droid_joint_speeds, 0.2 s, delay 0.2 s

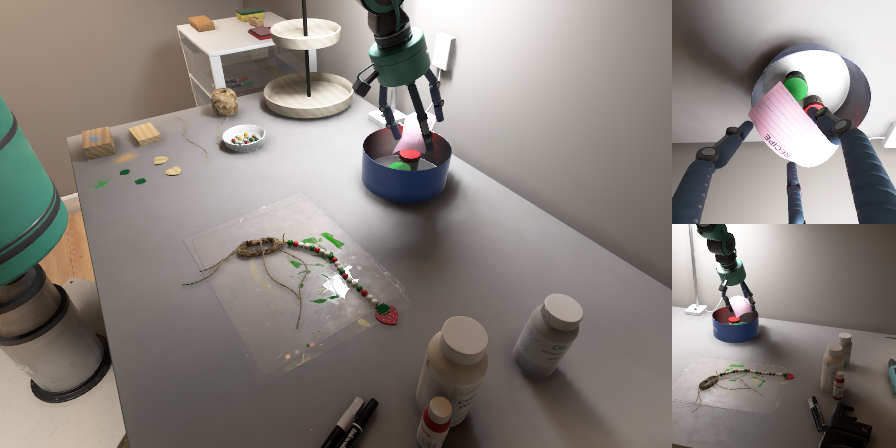R joints 65 48 0 95 -2 15 -54, 400 -812 134, 15 -34 -93, 19 93 -31, 94. Torso joints 161. Camera -370 -816 533, 73 18 -66, 23 -97 -1

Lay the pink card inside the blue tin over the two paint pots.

[-0.03, -0.01, 0.01, 0.02, -0.04, -0.02, 0.06, 0.26, 0.000]
